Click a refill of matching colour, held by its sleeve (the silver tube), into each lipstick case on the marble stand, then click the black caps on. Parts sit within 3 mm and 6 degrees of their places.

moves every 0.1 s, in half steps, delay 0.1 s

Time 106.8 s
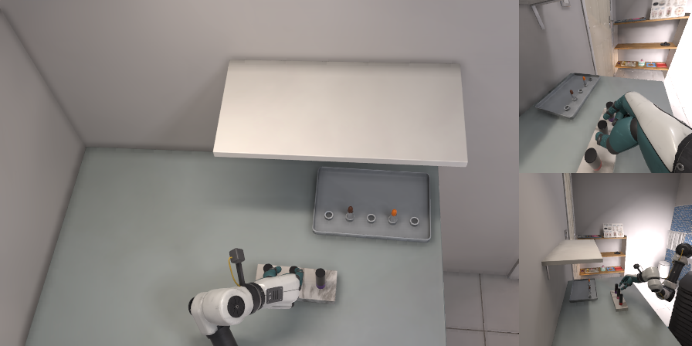C558 R485828385507575566599500490014t515528624i514570626m506544574r491540566l479539559e471848301

R499496498i501495499
hold
R498492494t500493500i500506500
R492474482500498500500t500485500i500515500
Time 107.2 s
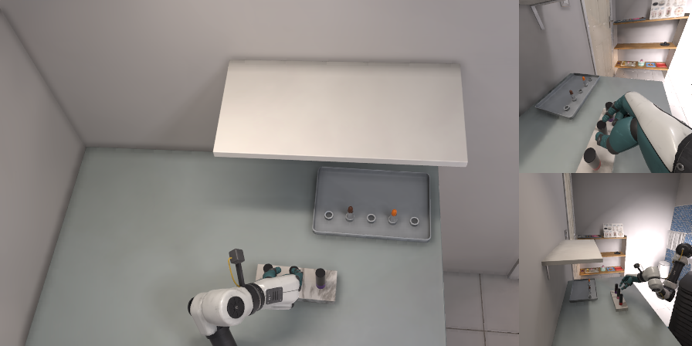C558 R485828385507575566599500489013t515527624i515567625m506544574r491540566l479539559e471848302

R488452466500494500500
R488430451502492499500
R491418441i500502500
R496422443500502500500
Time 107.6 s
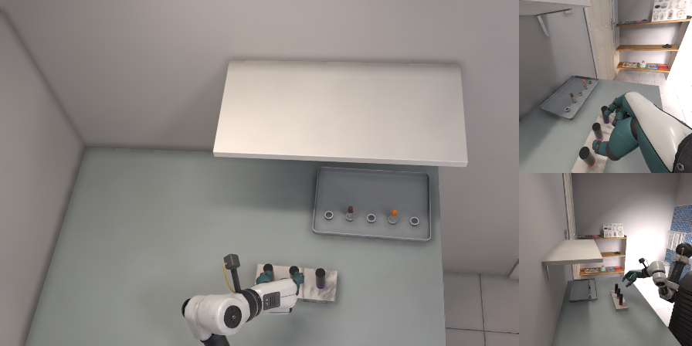C558 R483816377505575567600500494034t515514624i515580625m506544574r491540566l479539559e464846302

R500438454500508500500
R502464473500508500500
hold
hold
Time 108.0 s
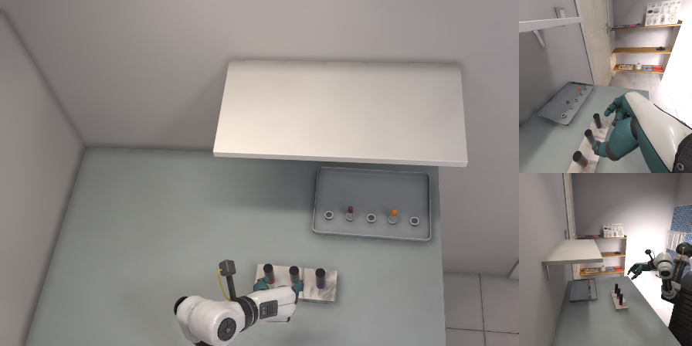C558 R483808371507575566599500489034t515513624i515580626m506544574r491540566l479539559e459842306

hold
hold
hold
hold
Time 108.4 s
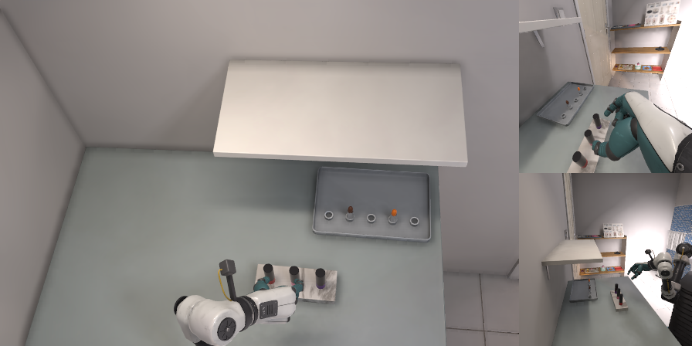C558 R484808371507575566599500489034t515513624i515580626m506544574r491540566l479539559e459842306

hold
hold
hold
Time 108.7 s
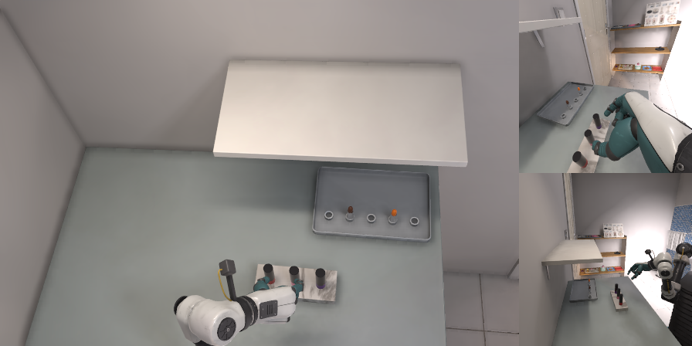C558 R484808371507575566599500489034t515513624i515580626m506544574r491540566l479539559e459843306

hold
hold
hold
hold
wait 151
done
